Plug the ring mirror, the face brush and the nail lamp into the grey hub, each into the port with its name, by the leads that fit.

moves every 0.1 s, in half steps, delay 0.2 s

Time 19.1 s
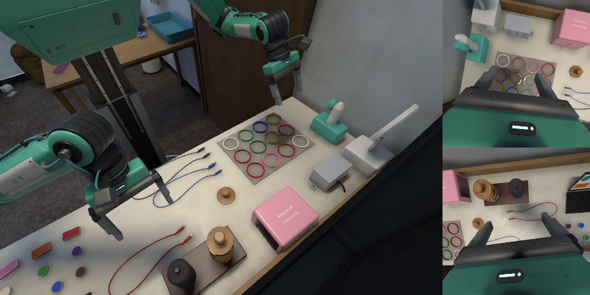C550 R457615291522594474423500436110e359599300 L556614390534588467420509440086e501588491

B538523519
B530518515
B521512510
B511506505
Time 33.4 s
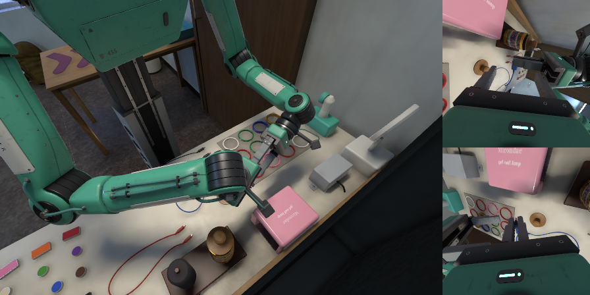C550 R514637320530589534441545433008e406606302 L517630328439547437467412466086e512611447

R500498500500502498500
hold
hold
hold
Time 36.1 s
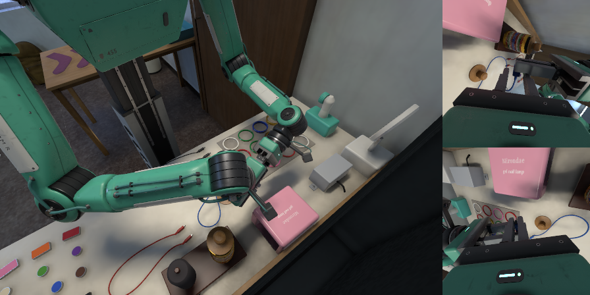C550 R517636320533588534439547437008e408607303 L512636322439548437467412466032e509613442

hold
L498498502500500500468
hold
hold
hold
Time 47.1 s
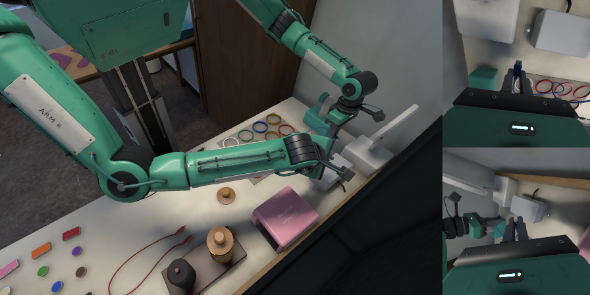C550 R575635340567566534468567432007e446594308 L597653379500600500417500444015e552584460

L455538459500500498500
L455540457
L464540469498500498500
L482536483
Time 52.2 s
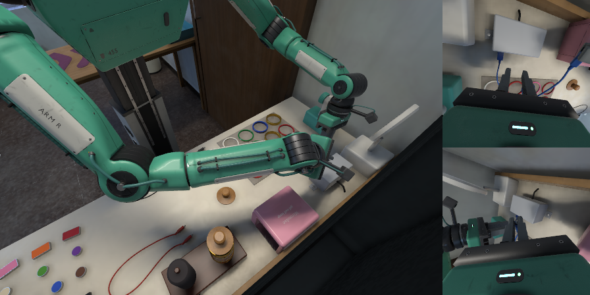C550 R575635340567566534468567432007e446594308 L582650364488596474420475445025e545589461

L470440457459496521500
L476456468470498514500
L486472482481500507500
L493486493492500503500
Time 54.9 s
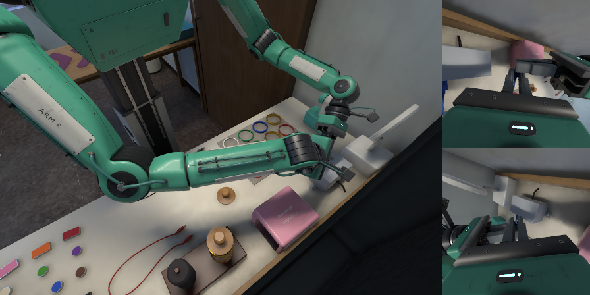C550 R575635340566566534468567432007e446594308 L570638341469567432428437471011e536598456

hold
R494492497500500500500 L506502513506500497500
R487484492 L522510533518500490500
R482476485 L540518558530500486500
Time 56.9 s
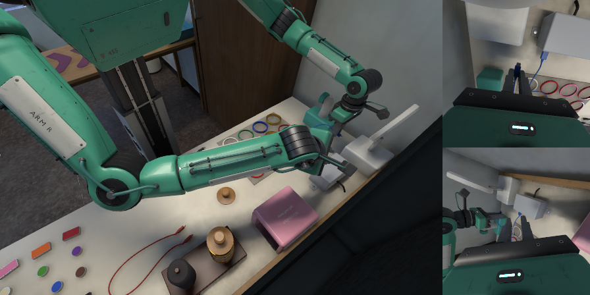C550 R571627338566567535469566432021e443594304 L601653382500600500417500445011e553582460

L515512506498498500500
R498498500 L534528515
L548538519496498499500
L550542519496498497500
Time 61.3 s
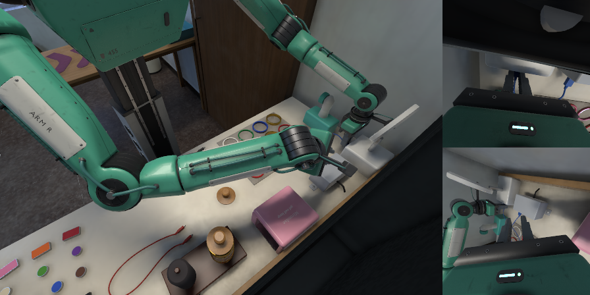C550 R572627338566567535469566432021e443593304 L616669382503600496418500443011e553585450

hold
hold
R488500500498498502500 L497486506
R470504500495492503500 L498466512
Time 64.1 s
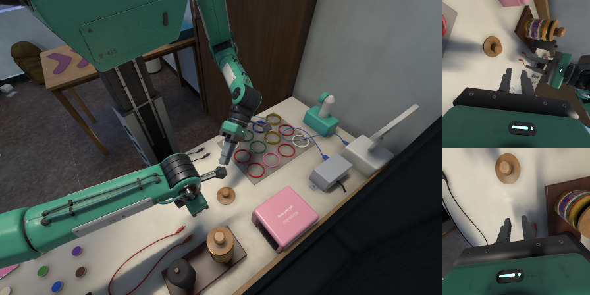C550 R471653314501599511555509417024e392579266 L492640341463562431468422447021e496608470

R472532480488482498500 L432508464482492512500
R487528492492486499500 L466522483487494508500
R500520500494492499500 L490524497493496505500
L499514504
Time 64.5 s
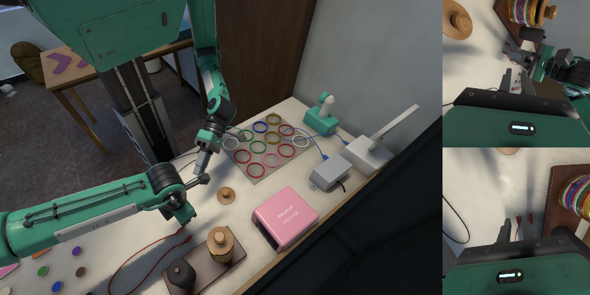C550 R463660307501600502567501426024e386576264 L474640331463549421479413456021e478610467

hold
hold
L498500502
hold
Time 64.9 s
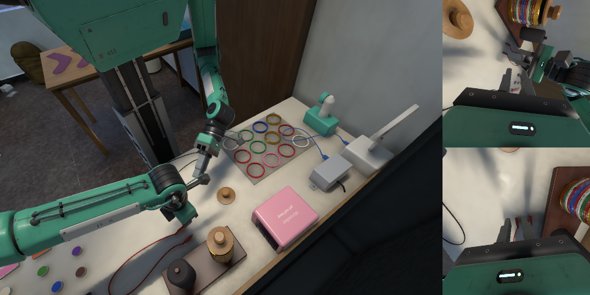C550 R463662308501600500569499427024e387577265 L474642331464547420481412457021e478610467

hold
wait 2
R502498502 L501498504
R504500503
hold
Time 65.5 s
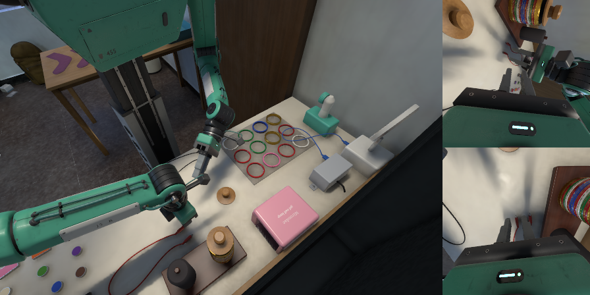C550 R463662308501600500569499427024e387577265 L474643331464547420481412457021e478610467

L500500502
hold
R496502501
R488520496500500502500
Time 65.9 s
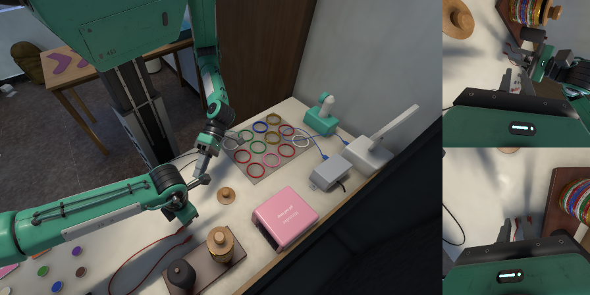C550 R464662308501600500569499427024e387577265 L474643332464547420481412457021e478610467

R481538491
R481548491
R486548496
R494538499
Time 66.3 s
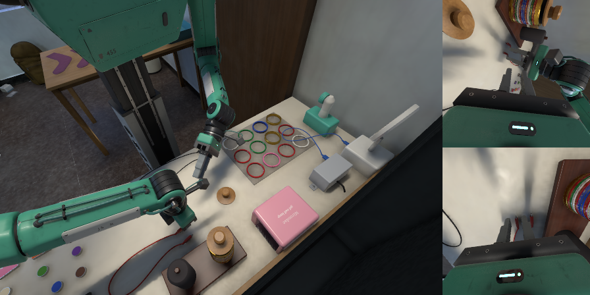C550 R461667306500600500569500427024e386578265 L474643332464547420481412457021e478610467

R498526502
R502512502
R502502502500500500500
hold
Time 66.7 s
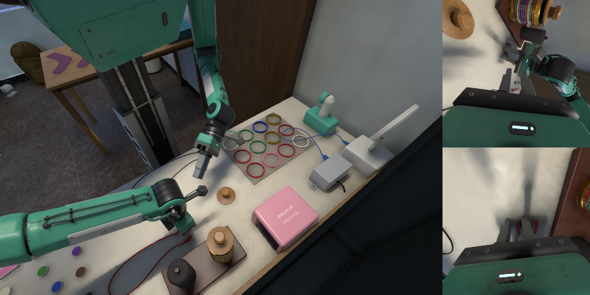C550 R460675306500600500568500427024e386580267 L474643332464547420481412457021e478610467

hold
R500500502500500500476
hold
hold
hold
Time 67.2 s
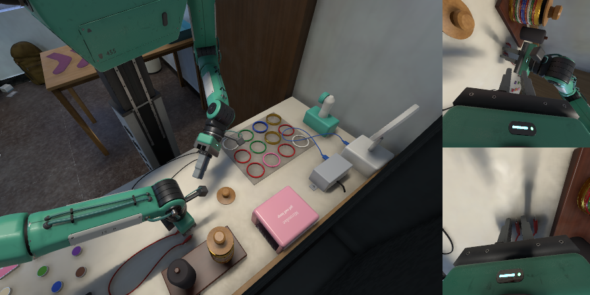C550 R460675306499600500569501427010e386581268 L474643332464547420481412457021e478610467

R500488502
R500464502
R500448516504510501500e498484488
R499448538510528503500
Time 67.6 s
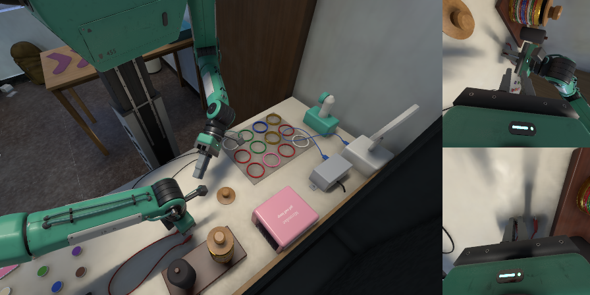C550 R460673306499600500568501427007e386580267 L474643332464547420481412457021e478610467

R498456558515542508500
R498466570521550509500
R502472571523554509500
R507474564523556507500
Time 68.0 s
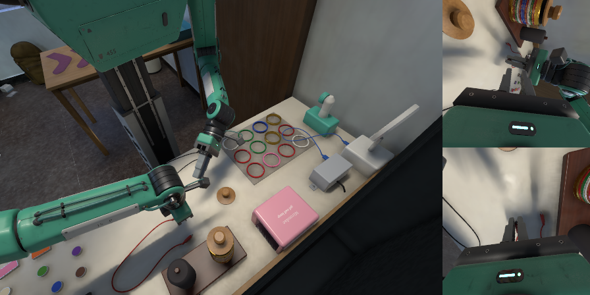C550 R460663314497600509551509414007e385579267 L474643332464547420481412457021e478610467

R515472551521554507500
R521470537522554505500
R533468521522554501500
R544468502522554499500
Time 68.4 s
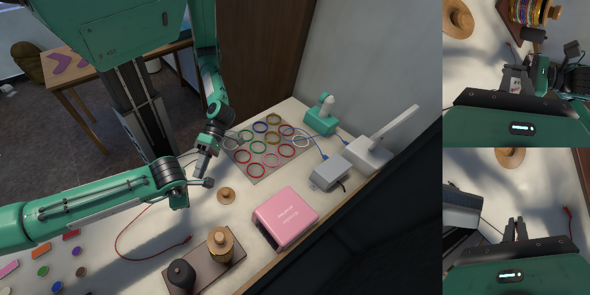C550 R462658326498597526513526404007e383584271 L474643332464547420481412457021e478610467

R548470489523550497500e490498501
R547472482521546497500
R541478483515536496500
R530484488510526497500
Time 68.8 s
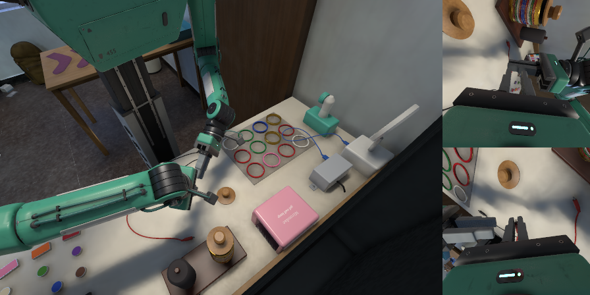C550 R471651326511591539478541411007e380586273 L474643332464547420481412457021e478610467

R517488494506516499500
hold
hold
hold
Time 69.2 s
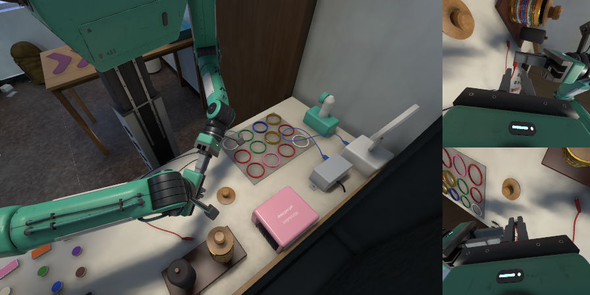C550 R477648323519588543464547420007e379586273 L474643332464547420481412457021e478610467

hold
L496508487498498500507
L492518473
L490522468498498500500
L492518471498498500500
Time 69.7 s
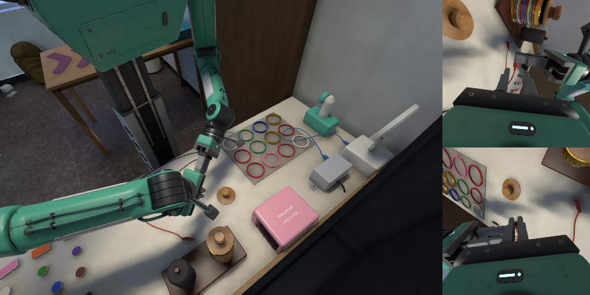C550 R477648323519588543464547419007e379586273 L473644330464547419481412457028e478610467

L491514477498498500500
L492510483
L495506491
R500498502
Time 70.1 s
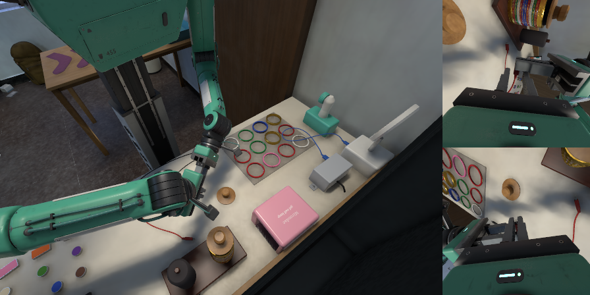C550 R477648323519588543464547419007e379586273 L471648324465546418481411458028e476612461

hold
hold
L500498502500500500472
hold
hold
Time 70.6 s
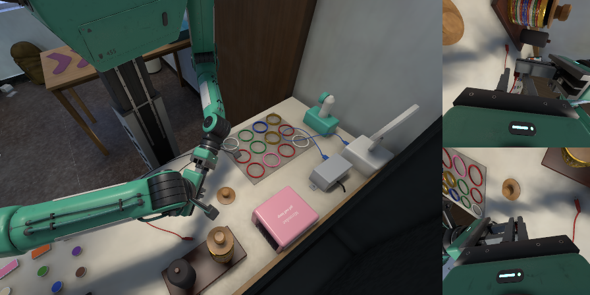C550 R477648323519588543464547419007e379586273 L471649323465546418481411458028e476613459

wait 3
R500498502500500498514
hold
R500498502500500500500
hold
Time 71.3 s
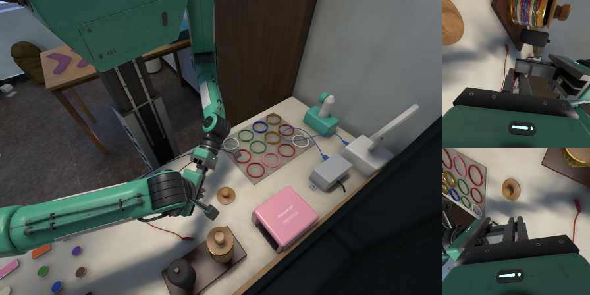C550 R477648323519588543464547419015e379586274 L471649323465546418481411458011e476613459

R501488496
R502466484
R499464465490496501500
R491486450474488500500
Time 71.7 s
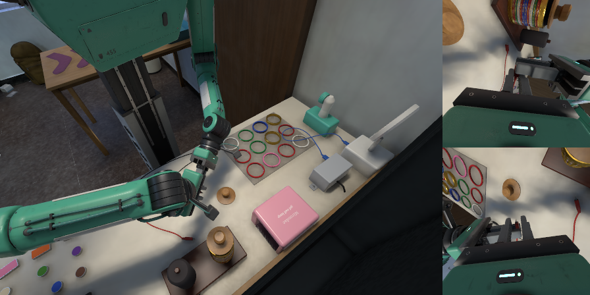C550 R477648323519588543464547420021e379586273 L471649323465546418481411458011e476613459

R484512441458482500500
R482534443450478499500
R483540449452480497500
R485534460460484496500
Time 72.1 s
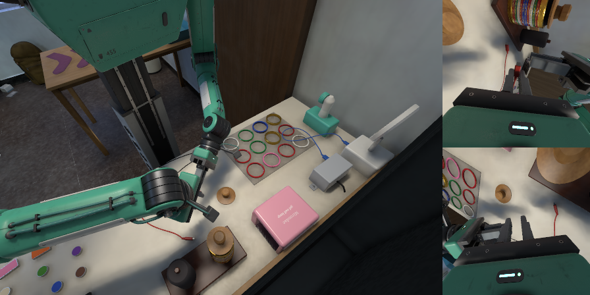C550 R475645313517594529470533410021e379581269 L471649323465546418481411458011e476613459

R490522470472488496500
R493516481480490497500
R494516483482492498500
R493522479478490497500
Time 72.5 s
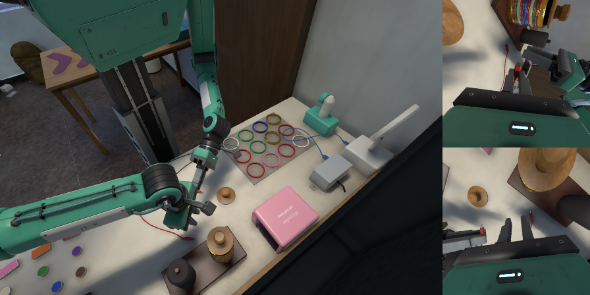C550 R473652304517599505482508402021e379581269 L471649323465546418481411458011e476613459

R493528477478490497500
R494534483482492498500
R497526492490496499500
R498512498
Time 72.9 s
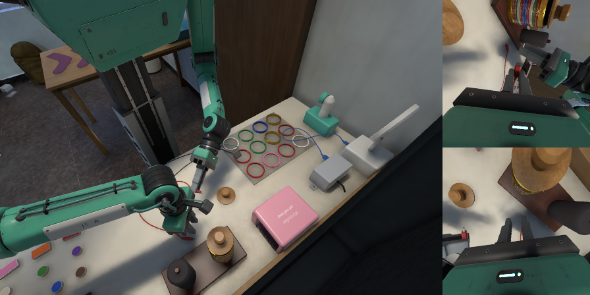C550 R471657299519598490489492401021e378582270 L471649323465546418481411458011e476613459

hold
hold
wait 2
R496522497498498500503
R491544493498494500500
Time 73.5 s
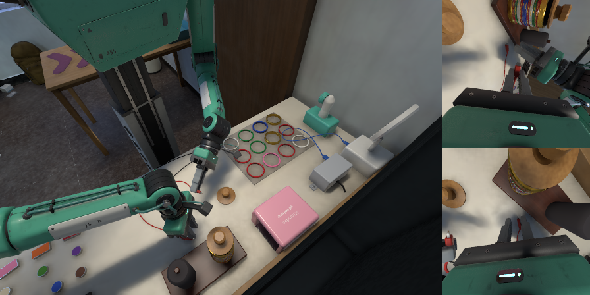C550 R471661298520597487491488401021e378583271 L471649323465546418481411458011e476613459

R491552493
R495546495e503506505
R498536500
R500524500
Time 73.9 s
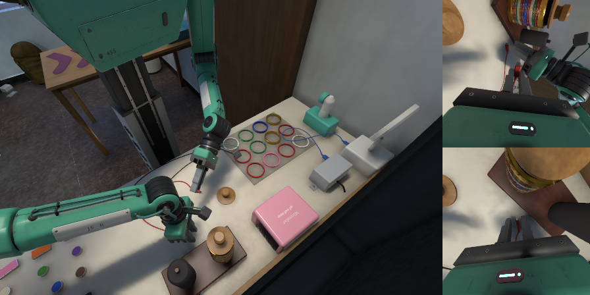C550 R469668296520597486494487401024e377584272 L471649323465546418481411458011e476613459

R500512502500498500500
hold
hold
L500498502
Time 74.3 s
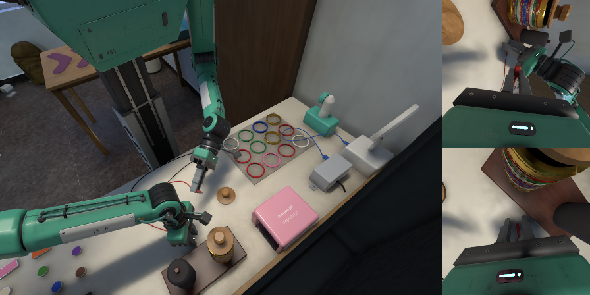C550 R469674296520597487494488401024e378585273 L471649323465546418481411458011e476613459

hold
R496502501
R494500501
hold
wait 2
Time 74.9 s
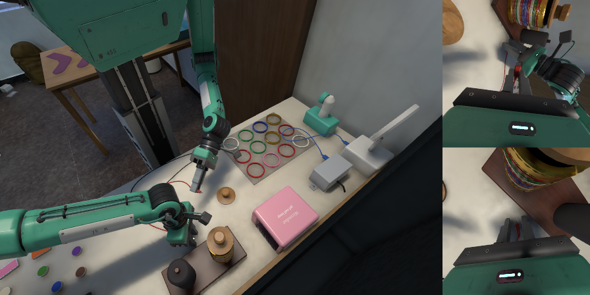C550 R469673296521597487495488401024e378585273 L471649323465546418481411458011e476613459

R495500503500500500476
hold
R498500502
hold
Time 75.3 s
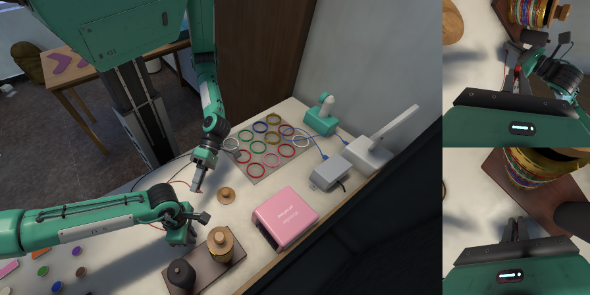C550 R469674296521597487494488401007e378585273 L471648323465546418481411458011e476613459

R498490502 L502486502501502496500
R498474502 L506462503503506490500
R500454500500502500500 L512434504506510483500
R500438500502504500500 L516410504507514477500
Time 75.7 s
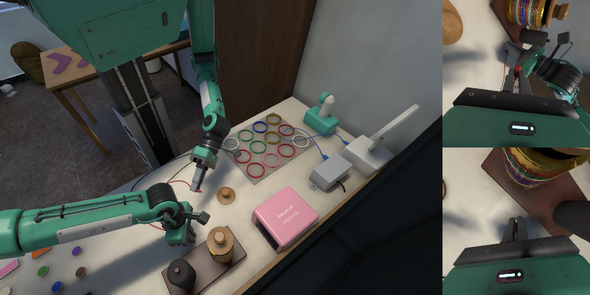C550 R468673296521597487495488401007e377585273 L471647323465547419479412458011e476613459

R500426498506508501500 L522394503508518471500
R499416496510512501500 L530386502510520469500
R497410495514514500500 L546398500511520467500e563514438
R497406494516516500500e484458471 L561422500509518467500e579508438
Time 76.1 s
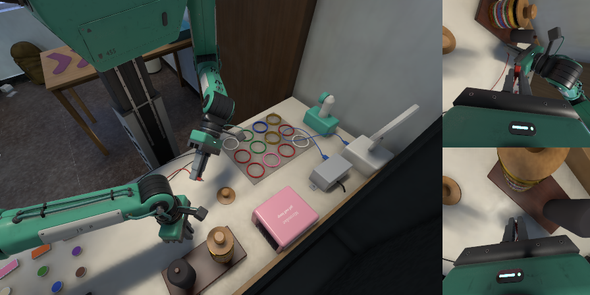C550 R468659295520597489490491401007e375581270 L475628323466558425459420456011e479614456

R497404494516518500500e488458472 L563450499506516473500e581502453
R497404495516518500500 L555474500503512480500
R497406495516516500500 L544490500500508488500
R497410495516514500500 L538496501499506490500
